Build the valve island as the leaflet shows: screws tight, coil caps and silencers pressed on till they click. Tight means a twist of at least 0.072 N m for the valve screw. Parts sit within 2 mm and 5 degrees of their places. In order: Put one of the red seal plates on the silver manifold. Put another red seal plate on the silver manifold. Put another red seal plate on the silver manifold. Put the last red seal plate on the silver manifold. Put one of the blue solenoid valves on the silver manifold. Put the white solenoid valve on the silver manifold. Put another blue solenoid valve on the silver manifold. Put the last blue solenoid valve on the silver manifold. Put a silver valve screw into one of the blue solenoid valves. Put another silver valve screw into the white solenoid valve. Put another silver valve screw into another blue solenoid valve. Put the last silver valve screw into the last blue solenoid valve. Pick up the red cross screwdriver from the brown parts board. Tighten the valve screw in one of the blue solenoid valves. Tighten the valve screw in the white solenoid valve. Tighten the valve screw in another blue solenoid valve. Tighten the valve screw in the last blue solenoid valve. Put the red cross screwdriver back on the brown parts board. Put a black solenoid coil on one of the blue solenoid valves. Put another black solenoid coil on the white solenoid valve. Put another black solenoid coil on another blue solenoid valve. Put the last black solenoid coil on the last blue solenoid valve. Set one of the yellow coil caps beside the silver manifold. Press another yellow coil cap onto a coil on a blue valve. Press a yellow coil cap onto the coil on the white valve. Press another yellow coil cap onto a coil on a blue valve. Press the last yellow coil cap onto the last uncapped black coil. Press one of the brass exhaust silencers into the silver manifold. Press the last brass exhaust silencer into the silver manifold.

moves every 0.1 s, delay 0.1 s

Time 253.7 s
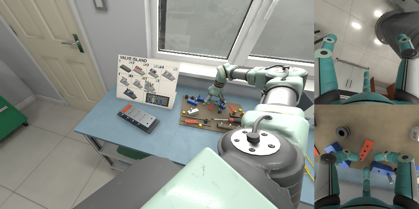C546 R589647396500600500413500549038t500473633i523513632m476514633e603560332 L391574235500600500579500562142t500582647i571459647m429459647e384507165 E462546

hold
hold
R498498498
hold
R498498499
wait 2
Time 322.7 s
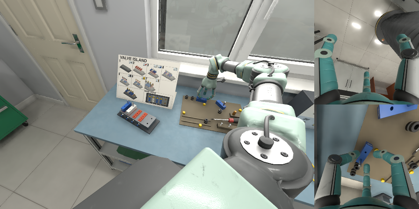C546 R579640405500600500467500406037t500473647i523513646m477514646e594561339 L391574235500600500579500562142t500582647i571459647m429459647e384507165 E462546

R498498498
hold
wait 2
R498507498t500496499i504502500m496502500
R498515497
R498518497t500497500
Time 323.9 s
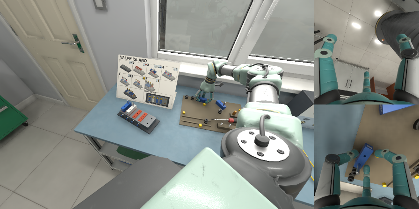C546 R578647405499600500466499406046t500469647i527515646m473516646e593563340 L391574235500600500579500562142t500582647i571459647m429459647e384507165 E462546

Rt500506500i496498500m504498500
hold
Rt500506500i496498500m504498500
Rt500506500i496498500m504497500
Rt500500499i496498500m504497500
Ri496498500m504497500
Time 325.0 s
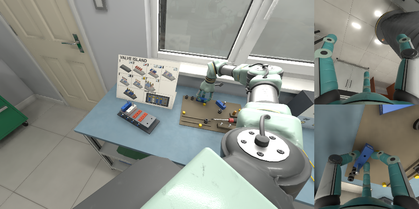C546 R578647405499600500466500406027t500474647i516510647m483510647e593563340 L391574235500600500579500562142t500582647i571459647m429459647e384507165 E462546

Ri495497500m499500500
Ri495496499
Ri494496499
Ri494495499
Rt500503499i498498499m502499499
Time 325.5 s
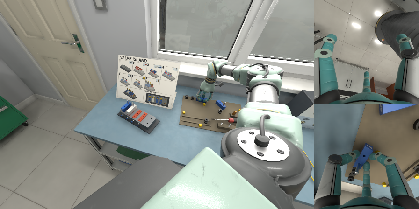C546 R578647405499600500466500406024t500473647i512508648m483510647e593563340 L391574235500600500579500562142t500582647i571459647m429459647e384507165 E462546

Rt500507497i496495496m506496497
Rt500508497i494494495m508495496
hold
hold
R498485497m503497499
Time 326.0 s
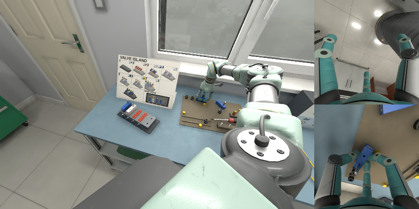C546 R578647405499600500466500406018t500474647i509508646m489508645e593563340 L391574235500600500579500562142t500582647i571459647m429459647e384507165 E462546

R494474493500501500500m502497499
R481470482500509500500
R467477469500518500500
R456484460500525500500
R453488456500526500500
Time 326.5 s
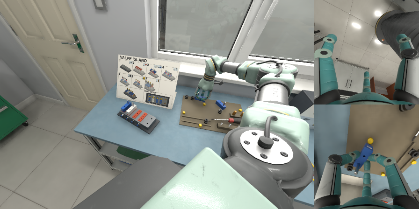C546 R570638398500600500453500412018t500474647i508508646m489508645e598560336 L391574235500600500579500562142t500582647i571459647m429459647e384507165 E462546

R452490456499527500500
R452491457499527500500
R450491459499527500500
R448491462500527501500
R445491467500528501500
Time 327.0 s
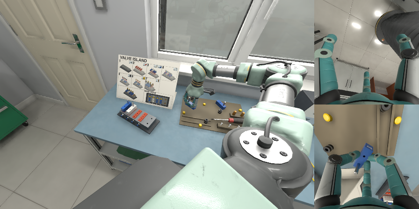C546 R548634379500600500421500438018t500474647i508508646m489508645e601558334 L391574235500600500579500562142t500582647i571459647m429459647e384507165 E462546

R443492471500528501500i497493498m501496499e474504521
R440493477499529500500
R438493482500528500500
R437495487499528500500
R437495492500528501500
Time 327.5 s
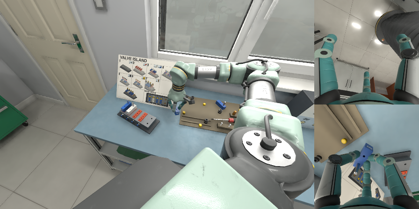C546 R522631368500600500402500478018t500474647i508508646m489508645e589560343 L391574235500600500579500562142t500582647i571459647m429459647e384507165 E462546

R436495497500527501500
R436496500500527501500
R436496502500526501500
R437497503500526500500
R437496503500526500500i499493498
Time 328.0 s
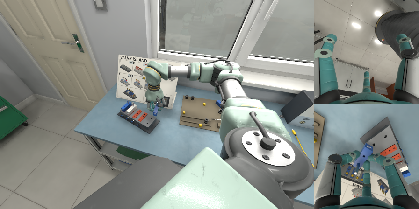C546 R493630367500600500402500521018t500474647i508507646m489507645e565566353 L391574235500600500579500562142t500582647i571459647m429459647e384507165 E462546

R438497503501525500500
R447499502501522501500
R460503501501517501500e457513499
R478509500500510501500e474517497
R491513500e487518496
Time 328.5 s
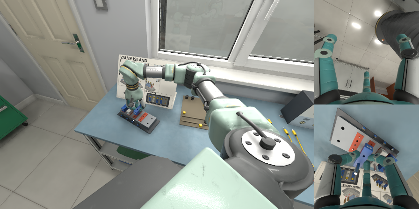C546 R469631368500600500415500552018t500474647i508507646m489507645e540570356 L391574235500600500579500562142t500582647i571459647m429459647e385507165 E462546

R499511500e495510498
Re497505499
R501499500501500500500
R501498499m500496499
hold
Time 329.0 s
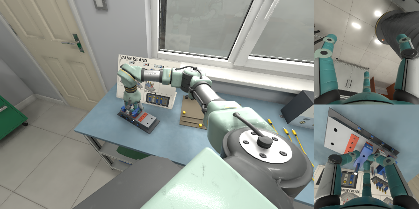C546 R467634368500600500416500554018t500473647i508507646m489507645e537574355 L391574235500600500579500562142t500582647i571459647m429459647e384507165 E462546

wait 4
R502499500
hold
R502499500
hold
hold
R500500500500500497500
R499501501500500495500
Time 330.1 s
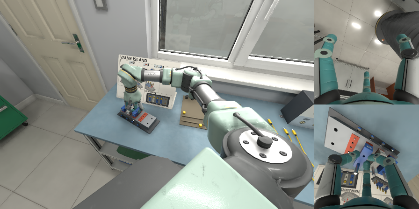C546 R467635368500600500416500554018t500473647i508507646m489507645e537574355 L391574235500600500579500562142t500582647i571459647m429459647e384507165 E462546

R498501501500499493500
R498500501501499494500
R499499500501499496500
hold
hold
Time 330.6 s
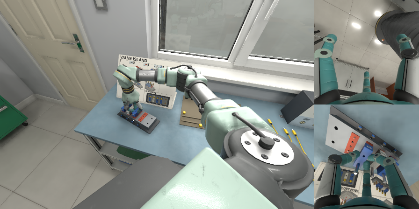C546 R467635369508600501416506553018t500473647i508507646m489507645e531573355 L391574235500600500579500562142t500582647i571459647m429459647e385507165 E462546

R501499499
hold
hold
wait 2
R500499499
R499499499501501501500
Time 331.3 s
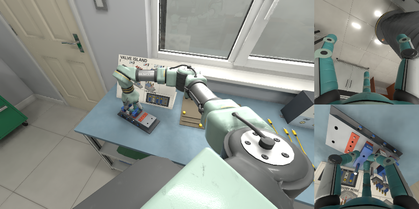C546 R467636369508600501416506553018t500473647i508507646m489507645e531573355 L391574235500600500579500562142t500582647i571459647m429459647e384507165 E462546

hold
R500499499
R501501499
R501503499
R501505499
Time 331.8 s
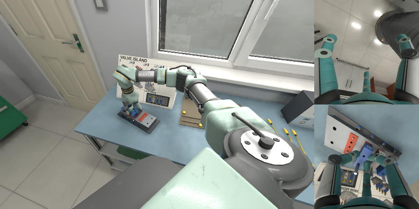C546 R466636369508600502416505554018t500473647i508507646m489507645e531573355 L391574235500600500579500562142t500582647i571459647m429459647e384507165 E462546

R501505499
R501504499
hold
hold
R501499499
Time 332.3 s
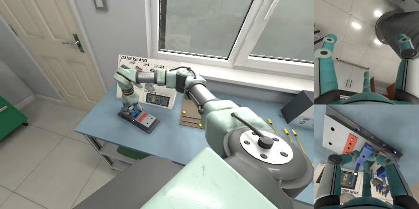C546 R466638369508600502416505554018t500473647i508507646m489507645e531574355 L391574235500600500579500562142t500582647i571459647m429459647e384507165 E462546

hold
hold
hold
R501498499
hold
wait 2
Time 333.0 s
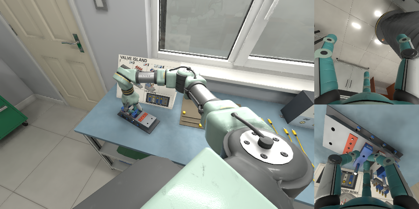C546 R466638369508600502416505554018t500473647i508507646m488507645e531574355 L391574235500600500579500562142t500582647i571459647m429459647e384507165 E462546

R501499499t500507498i499496499
Rt500503499i500498499m500499499
Rt500499500i501500500m499500500
Rt500498500i502501500m498501500
Rt500497500i503501500m497501500
Rt500496500i505502500m496502500
R501499500t500496500i513506501m490505501
Rt500500499i512505501m490506502
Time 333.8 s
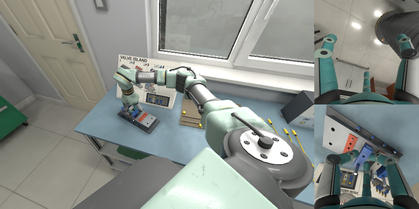C546 R466638369508600502416505554024t500469647i511509646m486509645e531574355 L391574235500600500579500562142t500582647i571459647m429459647e384507165 E462546

Rt500503499m493504501
Rt500505500i506503501
Ri505502500
Ri504502500
R501497500m499501501
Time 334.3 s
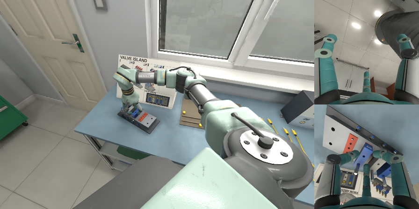C546 R466638369508600502416505554038t500472647i523513647m477513646e531574355 L391574235500600500579500562142t500582647i571459647m429459647e384507165 E462546

R501488500i499500500
R502476500m499501501
R510464499500498500500
R521460499499496500500m501500500
R539470499499493500500
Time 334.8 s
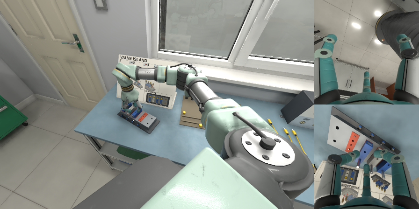C546 R467631369508600502416505553039t500473647i524514647m476514647e532570356 L391574235500600500579500562142t500582647i571459647m429459647e385507165 E462546

R553484498499490501500
R563496498499488501500
R565499498498488501500
R565500499498488500500
R565500499499488500500
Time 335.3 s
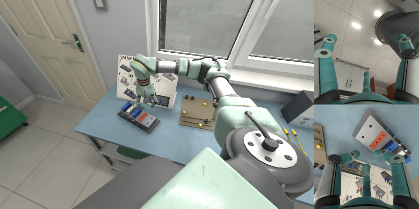C546 R489624368506600502408505540039t500473647i524514647m477514647e555565356 L391574235500600500579500562142t500582647i571459647m429459647e384507165 E462546

R565500500499488500500
R565501501499488501500
R564501502499488501500
R564502504499488500500
R564502507499488500500
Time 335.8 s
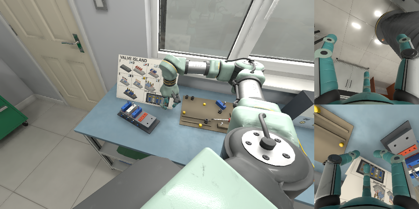C546 R518624369504600501402504522039t500473647i524514646m477514647e583562347 L391574235500600500579500562142t500582647i571459647m429459647e384507165 E462546

R563503509499487500500
R563503511499487501500
R562504512499488501500
R562504514500488501500
R562505516500488500500
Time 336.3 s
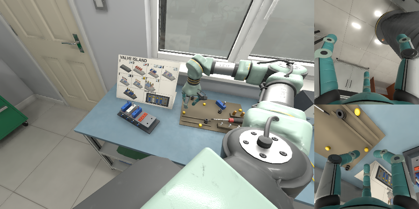C546 R547626374503600500400503502039t500473647i524514646m477514647e602557333 L391574235500600500579500562142t500582647i571459647m429459647e384507165 E462546

R561505518500487500500
R561506520500488500500
R560506521500488501500
R560506521500488501500
R560506520500487500500
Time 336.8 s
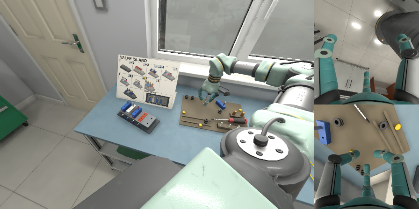C546 R572629382502600500401502484039t500473647i524514646m477514647e610554325 L391574235500600500579500562142t500582647i571459647m429459647e384507165 E462546

R559506520500487500500
R557510520500488500500
R552514519500489501500
R536520512501492500500
R519522506
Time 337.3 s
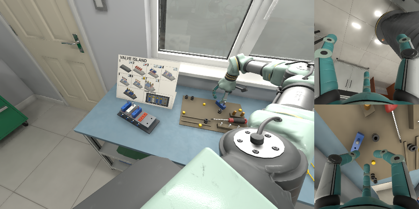C546 R601634393500600499407499464039t500473647i524514646m477514647e609555326 L391574235500600500579500562142t500582647i571459647m429459647e384507165 E462546

R506517500
hold
hold
hold
hold
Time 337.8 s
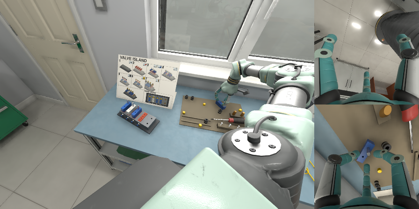C546 R606641394500600500408500461038t500473647i524514646m477514647e607557328 L391574235500600500579500562142t500582647i571459647m429459647e384507165 E462546

hold
hold
R498498499
hold
R498498498
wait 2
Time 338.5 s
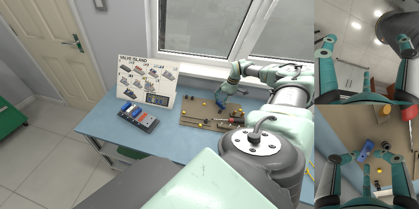C546 R605641395500600500408500461038t500473647i524514646m477514647e607557328 L391574235500600500579500562142t500582647i571459647m429459647e384507165 E462546

R500498499
hold
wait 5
R500506499t500496500i503502500m497501500
R500514499
R500517499500499500500
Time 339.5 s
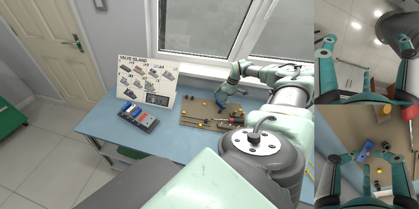C546 R605642395500600500408500461042t500471647i525514647m475514647e607557328 L391574235500600500579500562142t500582647i571459647m429459647e384507165 E462546

R501513499
R500507499
hold
R500499498
hold
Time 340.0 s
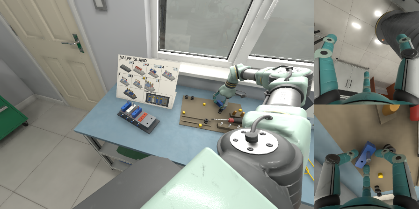C546 R605647395500600500408500460045t500469647i527516647m474515647e605560330 L391574235500600500579500562142t500582647i571459647m429459647e384507165 E462546

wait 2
Rt500506500i496498500m505497500
hold
Rt500506499i496497500m505497499
Rt500506499i496497500m506497499
Rt500506500i496497500m505497500
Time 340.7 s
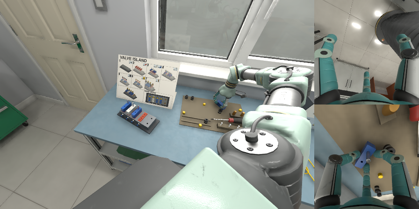C546 R605647394500600500408500460036t500474647i523514647m478512647e605560330 L391574235500600500579500562142t500582647i571459647m429459647e384507165 E462546

Rt500499500i496498500m501499500
Rt500499500i495497500m499500500
hold
Ri495497500
Ri495497500
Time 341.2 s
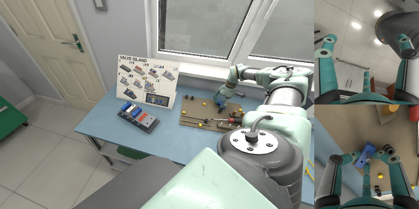C546 R605647394500600500408500460030t500475647i518511647m480512647e605560330 L391574235500600500579500562142t500582647i571459647m429459647e384507165 E462546

Ri497498499
Rt500505498i496496497m505497498
Rt500508497i494495496m508495497
hold
Rm504497498
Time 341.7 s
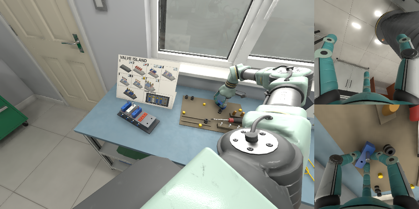C546 R605647394500600500408500460026t500475647i514510646m482511646e605560330 L391574235500600500579500562142t500582647i571459647m429459647e384507165 E462546

Ri497495498m501497499
Ri498494498
Rm500496499
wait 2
R498485498
R492473496500497500500
R474469491500488500500i499493498
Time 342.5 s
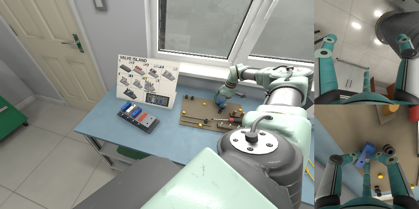C546 R605647394500600500408500460023t500476647i513509646m485510645e605559330 L391574235500600500579500562142t500582647i571459647m429459647e384507165 E462546

R454477485500477500500
R440484481500470500500
R437488479500468500500m499496500
R436489479499468501500
R437490479499468501500
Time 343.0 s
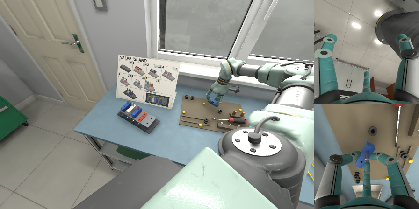C546 R586637388501600500426501432023t500475647i514509646m485510645e609555326 L391574235500600500579500562142t500582647i571459647m429459647e384507165 E462546

R436489480499468501500
R436490479500468500500
R436490480500468500500
R436491480500468500500
R436492481500468500500
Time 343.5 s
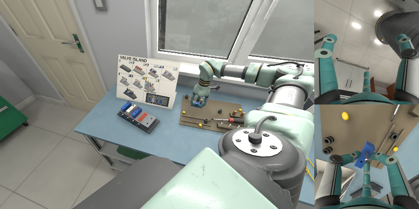C546 R557633379501600500469500405023t500475647i513509646m485509646e605557330 L391574235500600500579500562142t500582647i571459647m429459647e384507165 E462546

R435493482500468500500e468511527
R435494483500469501500t500508497i499495499m499496499
R435494485500469501500
R435495485500468500500
R434497486500468500500
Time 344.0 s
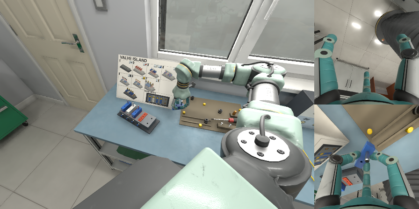C546 R528631372500600500519500402023t500475647i514509646m484509645e591562342 L391574235500600500579500562142t500582647i571459647m429459647e384507165 E462546

R434497487500468500500
R435498487500469500500
R435498487500468500500
R436499488500469501500
R445501490500473501500
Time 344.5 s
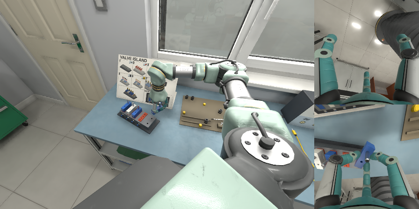C546 R498630365501600500564499423023t500475647i513509646m484509645e567566353 L391574235500600500579500562142t500582647i571459647m429459647e384507165 E462546

R457504491500479501500
R475509494500487500500
R489513497
R498511499
hold
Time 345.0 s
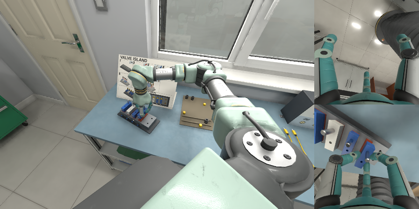C546 R480633362501600500584499446023t500475647i513509646m484509645e550568356 L391574235500600500579500562142t500582647i571459647m429459647e385507165 E462546

R501500500501500501500
hold
hold
R500498499
hold
hold
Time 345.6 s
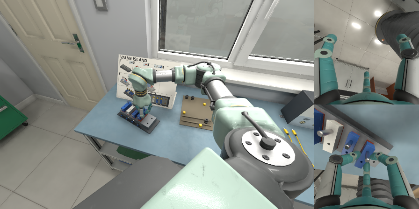C546 R480635362500600500584500446023t500475647i513509646m484509645e550569356 L391574235500600500579500562142t500582647i571459647m429459647e384507165 E462546

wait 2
R502499499
hold
R502499500
hold
R501498500
R501498499
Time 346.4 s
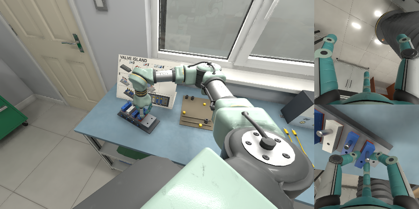C546 R480635362500600500584500446023t500475647i513509646m484509645e550569356 L391574235500600500579500562142t500582647i571459647m429459647e384507165 E462546

hold
R501499499501501501500
R501500499501502502500
R501500499501501502500
hold
R501501499
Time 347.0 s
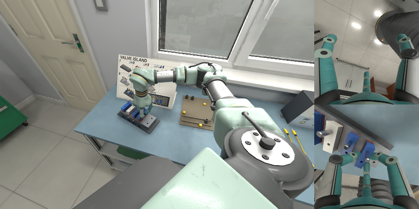C546 R480635362499600501584502445023t500475647i513509646m484509645e551569356 L391574235500600500579500562142t500582647i571459647m429459647e384507165 E462546

R501503499
R501505499
R500505499
R500504500
hold
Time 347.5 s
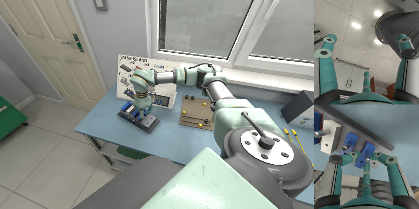C546 R480637362498600501584502445023t500475647i513509646m484509645e551570355 L391574235500600500579500562142t500582647i571459647m429459647e384507165 E462546

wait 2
Rt500505498i500496499m500498500
Rt500501500i500499500m500499500
Rt500499500i501501500m499501500
Rt500498500i503501500m497501500
R501499499t500497500i504502500m496502500
Rt500497500i504501500
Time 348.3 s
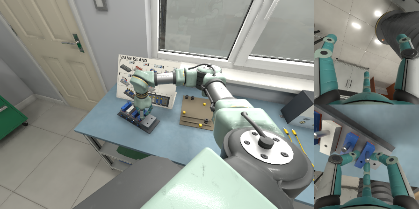C546 R480638362498600501584502445025t500474647i513510646m484510645e551571355 L391574235500600500579500562142t500582647i571459647m429459647e384507165 E462546

Rt500498500
Rt500501499i506503500m497501500
Rm497501501
Ri505502501m497501501
R501494499t500501500m498501501
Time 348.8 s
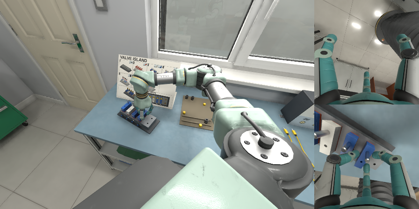C546 R480638362498600501584502445035t500472646i521513646m479512646e551571355 L391574235500600500579500562142t500582647i571459647m429459647e384507165 E462546

R501481500
R505468499
R514459498
R528463496
R545476495500501500500
